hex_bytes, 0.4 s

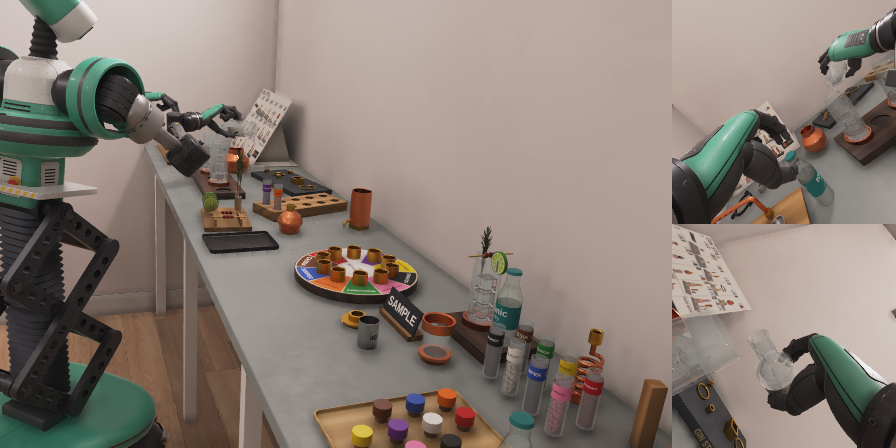R -320 363 2168, 84 46 30, 20 -76 62, 48, tips 15 13 124, 24 76 125, 7 76 125, -10 43 56, -22 42 51. L -586 377 2320, 57 82 9, -80 58 -15, 40, tips 15 -19 124, 24 -75 125, 6 -75 125, -10 -40 66, -21 -39 60. Base. Camera 568, 2 30 95, 100 -7 0

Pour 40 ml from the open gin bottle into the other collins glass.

7F980A7F47F87EA7E9A67800800800800800800800800800800800800800800800800800800800800800956800800800800800800800800800800800800800800800800800800
